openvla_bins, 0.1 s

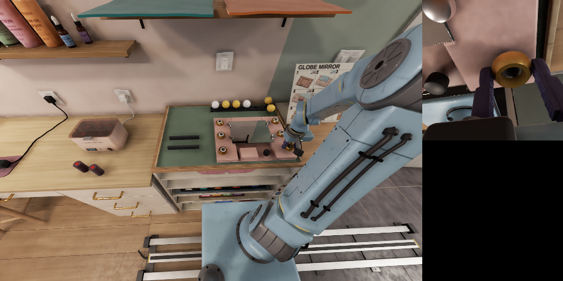R 333 25 637, 0 62 79, 100 -4 3, 40. Base. Camera 577, 0 -62 -79

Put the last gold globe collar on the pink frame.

128 129 129 128 128 128 4 128 128 128
